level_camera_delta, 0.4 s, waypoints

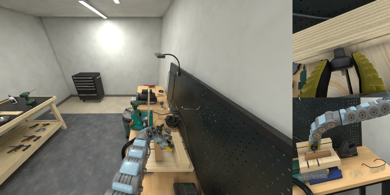R 201 749 529, 64 76 9, 1 11 -99, 47. Base. Camera 1812, 0 47 88, 100 0 0

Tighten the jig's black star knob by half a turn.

R501502499519501500483 B500500500
